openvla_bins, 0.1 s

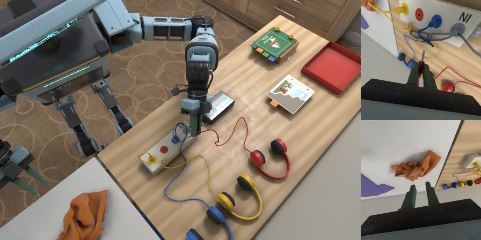R -421 196 710, 48 71 51, 61 -69 38, 25. L 54 40 841, -2 95 32, 68 -22 70, 13. Base. Camera 902, -3 -50 -86

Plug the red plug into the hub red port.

128 128 128 128 128 128 58 109 133 125 121 157 126 1 128 128 128
